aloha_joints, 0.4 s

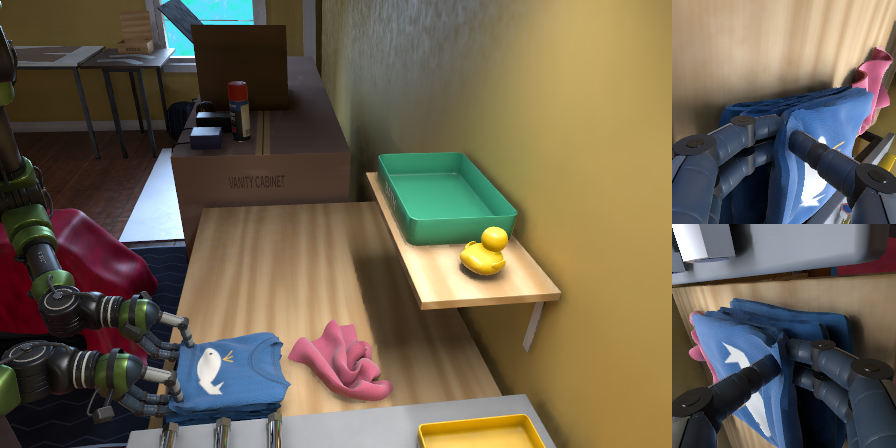R joints -60 -29 108 -90 -59 -78, 378 -56 65, 70 4 -71, -71 2 -70, 2, tips 0 -10 142, 12 9 144, -12 10 145. L joints -58 -31 109 -91 -58 -77, 377 76 65, 70 -3 -71, 71 4 70, 3, tips 0 11 142, 12 -10 144, -12 -10 144. Torso joints 659. Base. Camera 591 -633 776, 11 85 -51, 99 -12 2
[-1.007, -0.539, 1.907, -1.589, -1.006, -1.343, 0.03, 0.000, 0.011, 0.142, 0.012, -0.010, 0.144, -0.012, -0.010, 0.144, -1.048, -0.504, 1.889, -1.575, -1.022, -1.367, 0.02, 0.000, -0.010, 0.142, 0.012, 0.009, 0.144, -0.012, 0.010, 0.145, 0.659, 0.000, 0.000, 0.000]

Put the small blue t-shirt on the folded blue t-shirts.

[-1.020, -0.539, 1.892, -1.604, -1.019, -1.322, 0.00, 0.000, -0.013, 0.128, 0.012, 0.008, 0.136, -0.012, 0.009, 0.136, -1.060, -0.504, 1.877, -1.583, -1.036, -1.352, 0.00, 0.000, 0.012, 0.129, 0.012, -0.008, 0.135, -0.012, -0.009, 0.135, 0.659, 0.000, 0.000, 0.000]
